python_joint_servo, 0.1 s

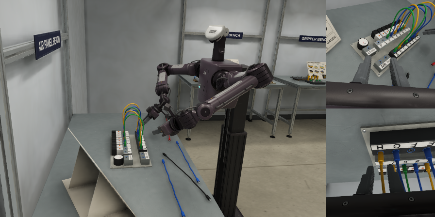R joints 81 43 -107 121 -55 -59 154, 482 -119 102, 68 0 -74, -2 100 -1, 23. L joints 17 112 -47 106 2 46 -90, 469 383 254, 49 -71 -51, -72 -66 22, 33. Torso joints 773. Base. Camera 678 1581 742, -18 -94 -30, -98 17 5
right.servo_j([1.409, 0.751, -1.874, 2.120, -0.958, -1.026, 2.682])
right.gripper.move(0.023)
left.servo_j([0.289, 1.949, -0.824, 1.855, 0.036, 0.808, -1.578])
left.gripper.move(0.033)
torso.move(0.773)
base.move(0.000, 0.000, 0.000)

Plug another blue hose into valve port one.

right.servo_j([1.447, 0.780, -1.848, 2.183, -1.092, -1.005, 2.664])
left.servo_j([0.275, 1.980, -0.893, 1.870, -0.017, 0.671, -1.455])
